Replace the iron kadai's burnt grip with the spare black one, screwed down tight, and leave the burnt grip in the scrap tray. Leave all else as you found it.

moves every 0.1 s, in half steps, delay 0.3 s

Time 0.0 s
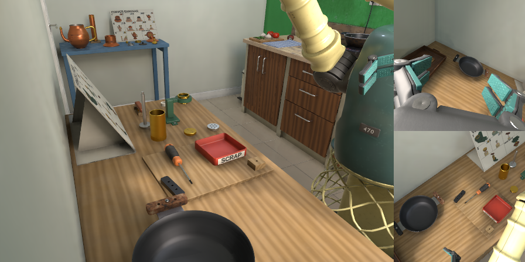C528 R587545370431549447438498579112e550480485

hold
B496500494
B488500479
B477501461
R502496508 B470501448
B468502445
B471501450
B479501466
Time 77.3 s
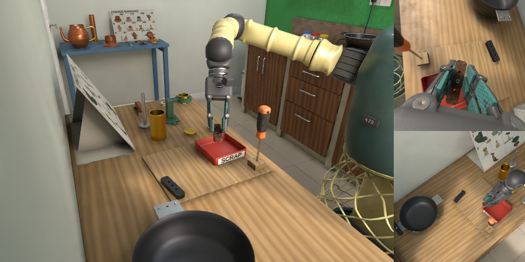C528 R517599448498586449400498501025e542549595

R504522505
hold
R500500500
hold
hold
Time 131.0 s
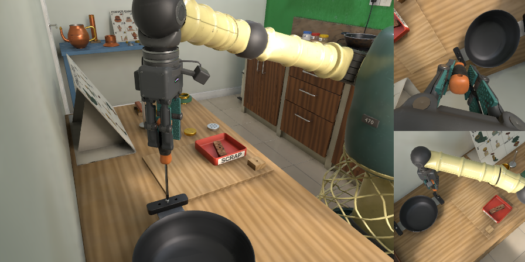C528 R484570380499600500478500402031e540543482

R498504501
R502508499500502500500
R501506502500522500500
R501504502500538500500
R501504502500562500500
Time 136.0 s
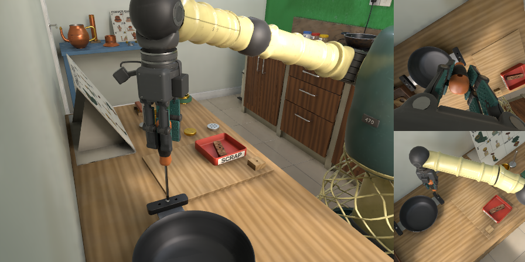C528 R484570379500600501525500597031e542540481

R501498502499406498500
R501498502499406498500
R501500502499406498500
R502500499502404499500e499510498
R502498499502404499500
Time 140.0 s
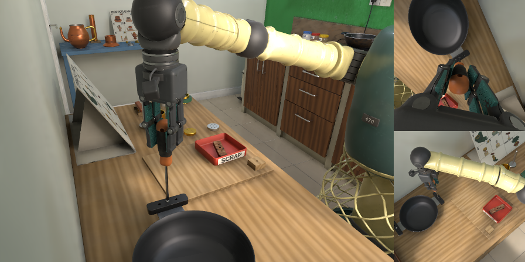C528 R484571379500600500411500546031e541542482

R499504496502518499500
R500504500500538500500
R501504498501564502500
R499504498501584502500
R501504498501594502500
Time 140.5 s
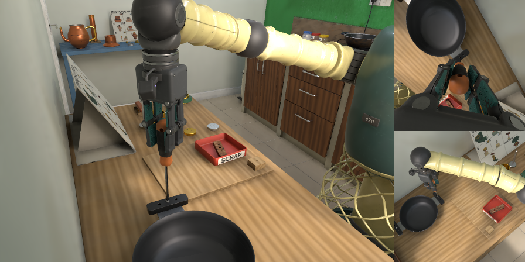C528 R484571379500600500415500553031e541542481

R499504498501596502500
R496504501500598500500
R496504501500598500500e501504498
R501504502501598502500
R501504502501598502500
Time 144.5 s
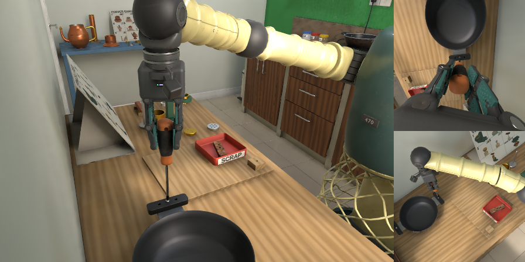C528 R485570380500600500401500488031e541542482

R502498501500404500500e496508499
R499498498501406498500
R498500499501406498500
R500500500500406500500
R502500499500410500500
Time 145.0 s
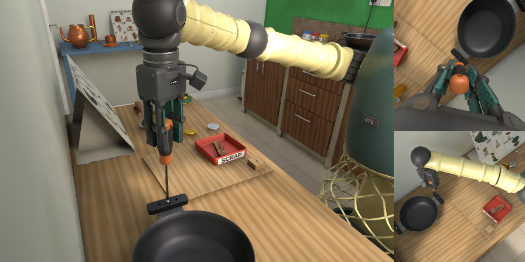C528 R484570380500600500447500415031e540543482

R499500502499428498500
R498502501499450498500
R500504500500474500500
R502506499
hold
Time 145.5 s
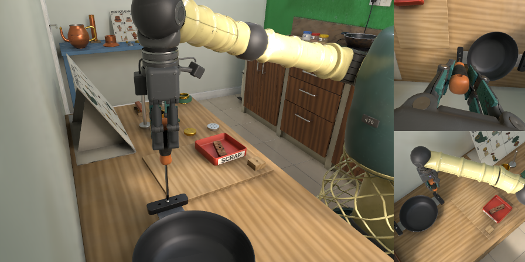C528 R484570380500600500524500403031e540544482

hold
R502506499500518500500
R502506499500536500500
R502506499500550500500
R500504500500560500500
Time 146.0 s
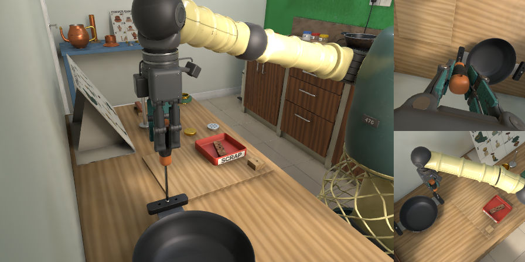C528 R484570380500600500536500407031e540544482

R500504500500564500500
R500504500500564500500
R500504500500564500500
R500504500500566500500
R500504500500566500500
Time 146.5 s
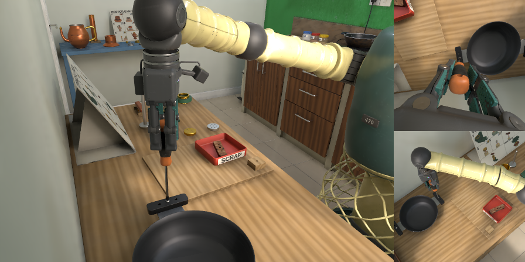C528 R484571380499600500491500400031e540544482

R501504502500564500500
R501504502500564500500
R499504498502566499500e501508496
R501504498502566499500
R502504499500566500500
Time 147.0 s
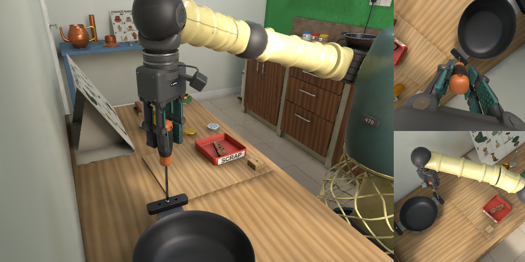C528 R484571380500600500441499419031e540543482

R502504499500566500500
R502504499500564500500
R502504499500564500500
R502504499500562500500
R498504501499550498500
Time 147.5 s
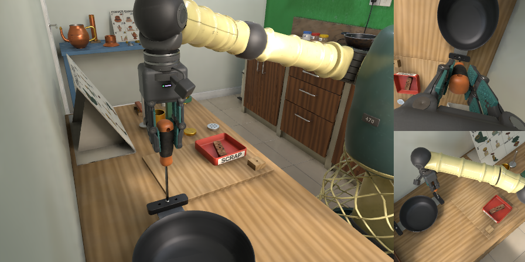C528 R484571380499600500404499472031e540543482

R500500500500494500500
hold
hold
hold
hold
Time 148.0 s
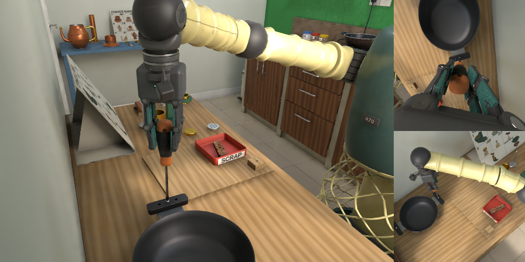C528 R484571380499600500400499507031e540543482

R502498499
R499494496501498498500
R499494498501484498500
R500498500499466498500
R501500502500444500500
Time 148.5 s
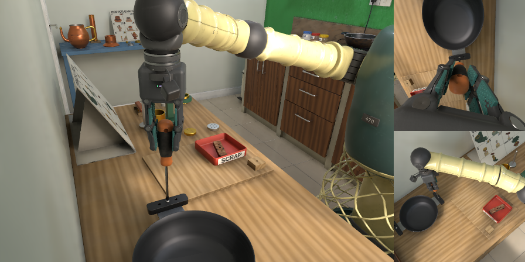C528 R485571380499600500400499502031e540543483

R499500502499430498500
R500498500499424498500
R502498501500424500500
R502498501500424500500
R501500502500422500500
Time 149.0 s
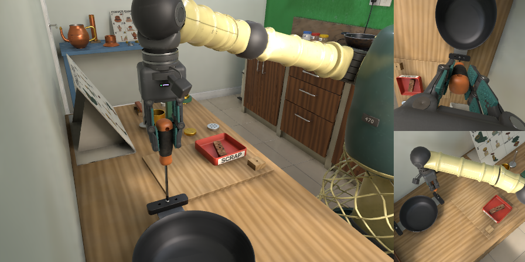C528 R484570380500600500404500471031e540543482

R498500499501422498500
R498498499501422498500
R502498499500424500500
R500498500500426500500
R499500502499438498500
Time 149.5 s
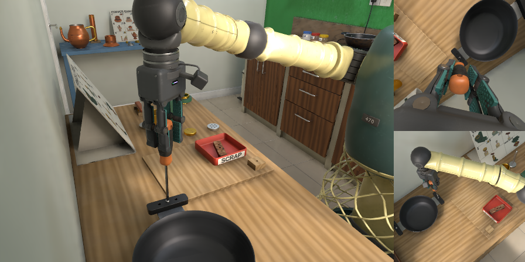C528 R484570380500600500453500412031e540543482

R500502500499454498500
R500506500500476500500
R500506500
hold
hold
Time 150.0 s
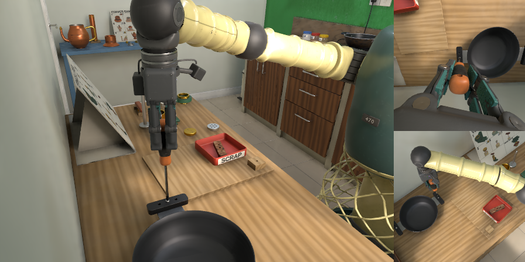C528 R484570380500600500512500401031e540544482

R500506500500520500500
R500506500500538500500
R500506500500546500500
R504504499501548502500
R504504499501550502500e498506499
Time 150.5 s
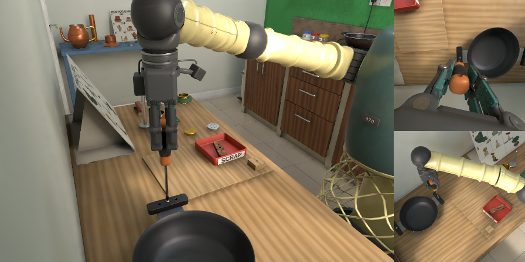C528 R484571380500600500506500400031e540544482

R499504498500548500500
R496504499499550498500
R499504498500550500500
R501504498501550502500
R501504498501546502500
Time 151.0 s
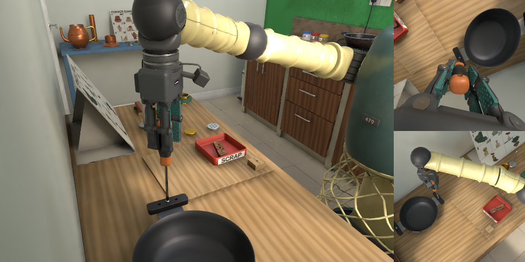C528 R484571380500600500464500407031e540544482

R499504498500530500500
R499504498500514500500
hold
hold
hold
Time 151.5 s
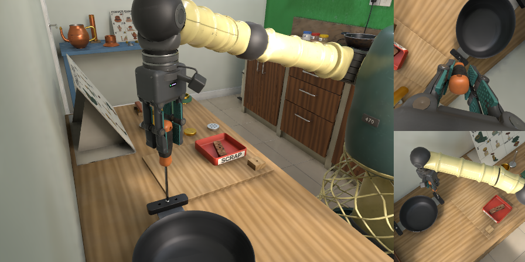C528 R484571379500600500436500423031e541544481

R498504499500524500500
R498504499500542500500
R499504502498534501500
hold
hold
hold
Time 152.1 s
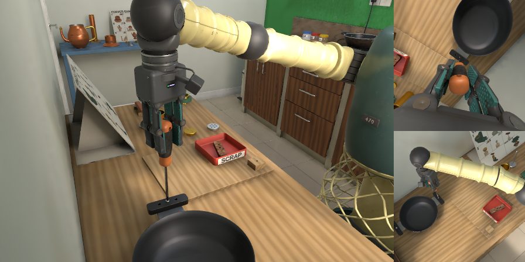C528 R484571379500600500425500434031e541543481

hold
R499500498502490499500
R502498501500478500500
R502486499500478500500
R501472502500486500500
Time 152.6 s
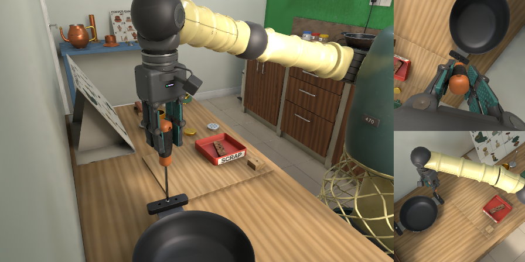C528 R484571380500600500422500438031e540543482

R502458499
R504454501
R522462519501506502500
R543478540501512502500e474468578
R560490564500518500500e470450615
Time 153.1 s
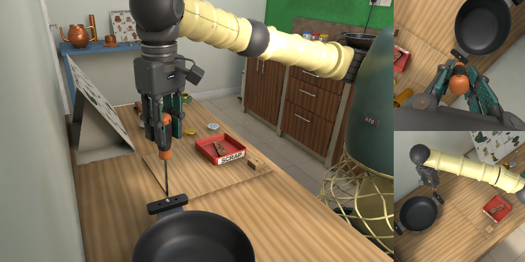C528 R484567380500600500431500428031e542541480

R577496580499524498500e468460630
R585502586499528496500e470480629
R585504588499528496500e476490619
R585502588501528496500
R589500587501528498500
